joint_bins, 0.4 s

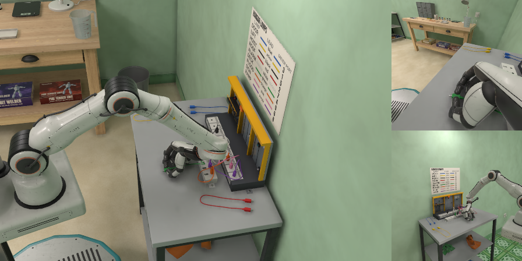R joints 14 53 83 -117 -94 106, 540 6 797, -49 7 -87, 16 99 -1, 0, tips 25 52 154, 28 79 156, 9 61 96, -14 58 86, -30 58 77. Torso joints 510. Base. Camera 66 -1074 2033, 37 66 -65, 89 -45 4

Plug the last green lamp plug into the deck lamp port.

128 128 128 128 128 128 1 128 125 130 127 130 130 128 129 125 128 129 125 127 129 125 128 128 128 128
